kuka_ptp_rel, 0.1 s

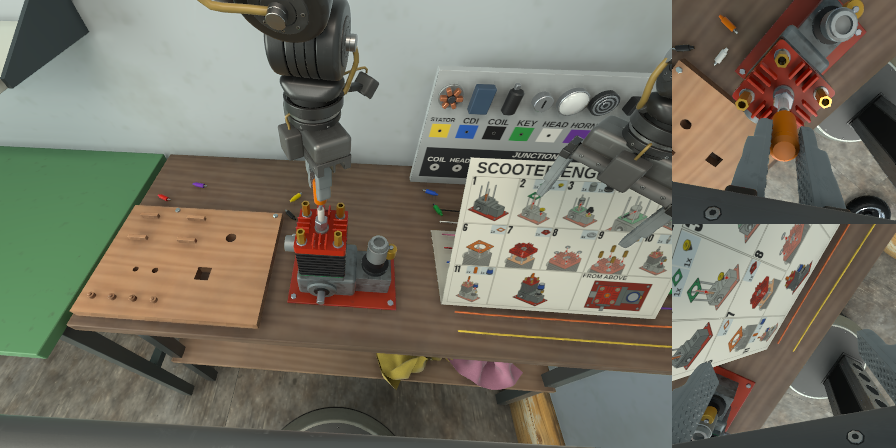R joints 140 46 -131 125 -70 25 -150, 428 -341 266, 0 0 -100, -76 -65 0, 110. L joints 124 7 -108 106 -67 28 -52, 459 44 267, 0 0 -100, -88 -48 0, 20. Torso joints 743. Base. Camera 125 3 607, 61 3 -79, 5 -100 0

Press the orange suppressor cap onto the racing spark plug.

L: PTP_REL {A1 -0.20, A2 0.00, A3 -0.05, A4 0.15, A5 0.07, A6 -0.27, A7 0.13}
L: GRIP(8.9)
